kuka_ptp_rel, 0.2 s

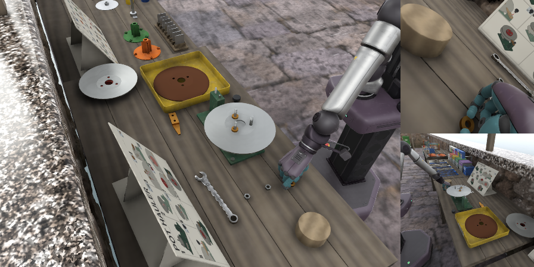R joints -48 33 -12 107 -34 4 47, 483 331 776, 2 1 -100, 89 46 2, 8, tips 18 30 106, 18 62 108, 7 44 63, -10 42 57, -22 42 52. Torso joints 536. Base. Camera 916 858 1674, -16 -66 -73, -98 22 1

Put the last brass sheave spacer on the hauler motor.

PTP_REL {A1 -0.27, A2 -0.57, A3 -0.11, A4 -0.14, A5 0.31, A6 1.00, A7 0.32}
GRIP(0.0)
